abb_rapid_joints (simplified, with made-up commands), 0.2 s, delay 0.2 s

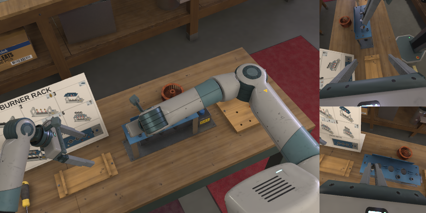R joints 92 8 -88 105 -123 92 91, 647 85 191, 58 5 -81, 8 -100 1, 15. L joints 72 54 -56 89 108 -91 125, 633 298 196, 0 -56 -83, -100 0 0, 120. Torso joints 658. Base. Camera -32 235 1162, 58 -21 -78, -41 -91 -6
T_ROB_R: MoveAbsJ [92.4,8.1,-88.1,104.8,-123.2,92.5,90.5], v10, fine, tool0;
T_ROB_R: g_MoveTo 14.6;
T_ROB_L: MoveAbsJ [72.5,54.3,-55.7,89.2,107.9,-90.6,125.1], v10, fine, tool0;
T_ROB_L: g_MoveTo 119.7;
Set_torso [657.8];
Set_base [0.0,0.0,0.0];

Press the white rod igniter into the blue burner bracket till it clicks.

T_ROB_R: MoveAbsJ [92.1,7.6,-89.4,104.5,-124.1,91.3,91.3], v30, fine, tool0;
T_ROB_R: g_MoveTo 0.1;
T_ROB_L: MoveAbsJ [72.5,54.3,-55.7,89.2,107.9,-90.7,125.1], v10, fine, tool0;
Set_base [0.1,0.0,0.0];
